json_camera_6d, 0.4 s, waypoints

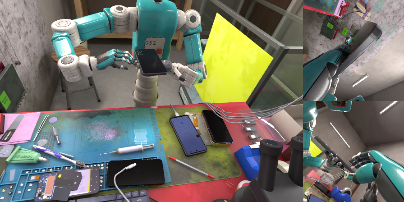R -74 -117 560, 82 26 51, 53 -67 -52, 23, tips 10 14 82, 14 48 83, 2 47 83, -8 48 80, -18 49 72. L -1 -153 562, -38 -68 -63, 92 -28 -26, 18, tips 32 -70 49, 18 -95 64, 3 -101 67, -12 -96 64, -26 -83 54. Camera 1273, 10 -73 -68
{"right": {"position": [-0.074, -0.117, 0.560], "rotation": [-0.203, -0.696, 0.689, 0.535, -0.668, -0.517], "gripper": 0.023, "thumb": [0.010, 0.014, 0.082], "index": [0.014, 0.048, 0.083], "middle": [0.002, 0.047, 0.083], "ring": [-0.008, 0.048, 0.080], "little": [-0.018, 0.049, 0.072]}, "left": {"position": [-0.001, -0.153, 0.562], "rotation": [-0.004, 0.681, -0.732, 0.923, -0.279, -0.264], "gripper": 0.018, "thumb": [0.032, -0.070, 0.049], "index": [0.018, -0.095, 0.064], "middle": [0.003, -0.101, 0.067], "ring": [-0.012, -0.096, 0.064], "little": [-0.026, -0.083, 0.054]}}

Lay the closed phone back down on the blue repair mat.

{"right": {"position": [-0.062, -0.106, 0.550], "rotation": [-0.200, -0.714, 0.671, 0.284, -0.697, -0.658], "gripper": 0.024, "thumb": [0.010, 0.014, 0.083], "index": [0.014, 0.047, 0.083], "middle": [0.002, 0.047, 0.083], "ring": [-0.008, 0.048, 0.081], "little": [-0.018, 0.049, 0.072]}, "left": {"position": [-0.001, -0.154, 0.561], "rotation": [-0.004, 0.681, -0.733, 0.923, -0.279, -0.264], "gripper": 0.018, "thumb": [0.031, -0.069, 0.049], "index": [0.018, -0.094, 0.064], "middle": [0.003, -0.101, 0.067], "ring": [-0.011, -0.095, 0.064], "little": [-0.027, -0.081, 0.055]}}
